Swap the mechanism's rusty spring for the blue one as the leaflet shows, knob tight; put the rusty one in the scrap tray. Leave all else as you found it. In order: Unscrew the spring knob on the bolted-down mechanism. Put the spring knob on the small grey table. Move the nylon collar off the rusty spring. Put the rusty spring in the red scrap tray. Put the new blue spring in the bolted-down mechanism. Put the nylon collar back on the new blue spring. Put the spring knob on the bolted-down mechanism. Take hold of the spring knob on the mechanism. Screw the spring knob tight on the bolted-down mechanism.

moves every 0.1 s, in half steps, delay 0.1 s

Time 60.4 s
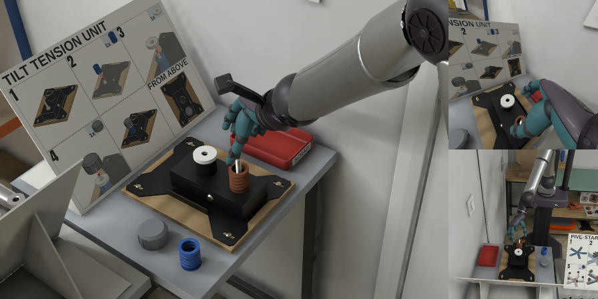C540 R493667456453588507505495600072t515503625i523590626m506590625r490540566l478539559e548563368

R527508480495530524500
R521520487497522518500
R514530491499514510500e453518491
R508526496
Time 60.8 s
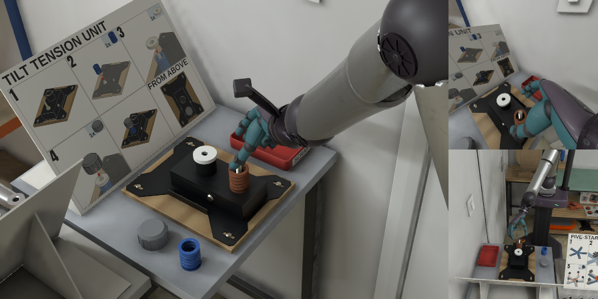C540 R497668453443581513522500598072t515503625i523590626m506590625r490540566l478539559e541563362

hold
hold
hold
hold
R498526502t500505500i500495500m500494500
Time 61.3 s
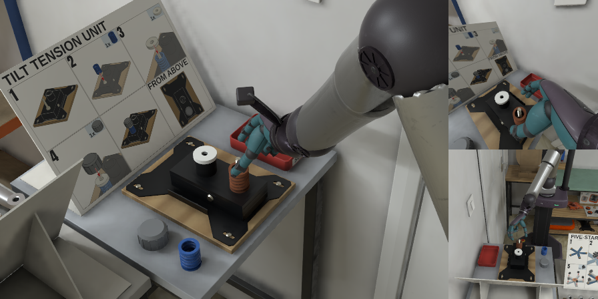C540 R497671452443581514524500597072t515503625i523590626m506590625r490540566l478539559e536565361

R494552504t500511500i500489500m500488500
R494566504t500511500i500489500m500488500
R496556502t500511500i500489500m500488500
R502534500t500510500i500488500m500488500
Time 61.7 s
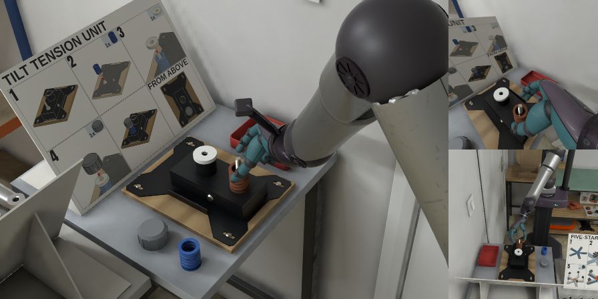C540 R496678453443581514524500597054t515512625i523581626m506580626r490540566l478539559e531569364

Rt500510500i500488500m500488500
Rt500510500i500487500m500489500
R502500500i500494500m500499500
Rt500503499i500498499m500497498
